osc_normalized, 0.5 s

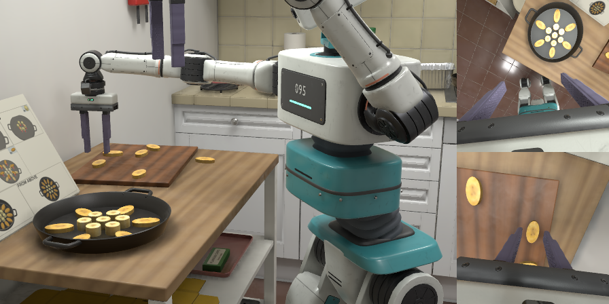R 486 -635 71, 0 0 -100, 84 -54 0, 49. L 440 -19 405, 0 0 -100, 0 -100 0, 128. Base. Camera 804 1228 556, -36 -90 -26, -93 37 -1

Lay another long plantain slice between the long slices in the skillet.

[0.011, -0.001, -0.248, 0.002, 0.001, -0.014, 0.23, 0.000, 0.000, 0.000, 0.000, 0.000, 0.000, -1.00, 0.000, 0.000, 0.000]
